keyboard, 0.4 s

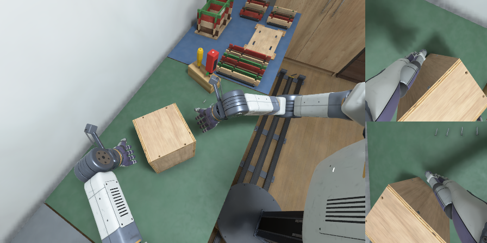R -2 607 312, -87 44 -22, 29 82 49, 30, tips 57 103 75, 27 144 97, 4 153 102, -18 145 98, -40 121 88. L -168 607 235, 73 44 53, 56 -82 -9, 29, tips 56 -104 74, 27 -143 97, 4 -153 102, -18 -145 97, -39 -120 88. Base. Camera 773, -3 88 47, 100 3 0

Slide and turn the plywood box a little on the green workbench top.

R> a43 f25 s20 x1 thumb -2 1 0 little 0 1 -1 L> d37 f22 w18
